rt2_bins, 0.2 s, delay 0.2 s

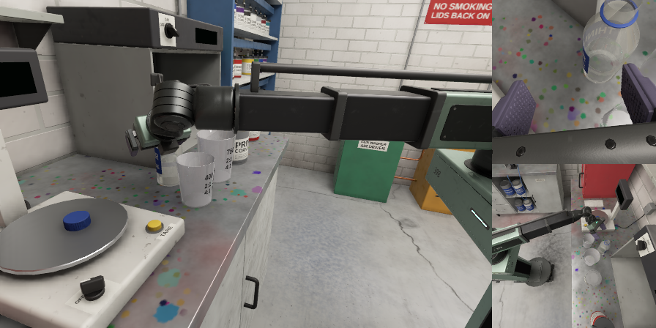R 788 143 149, 62 -53 -58, -60 -79 9, 94. Base. Camera 441 618 343, 25 -88 -40, -95 -29 5

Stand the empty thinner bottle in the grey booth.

0 132 106 128 133 123 103 1 128 128 128
